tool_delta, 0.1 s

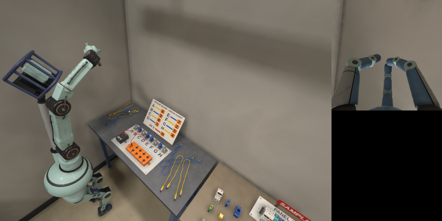R -525 409 1162, -38 10 92, -92 -11 -37, 12, tips 0 -24 147, 6 4 143, -7 8 144. Base. Camera 1191, 5 64 77, 100 -7 0

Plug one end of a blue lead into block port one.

R500500500500500500504t500497500i509506501m491504500
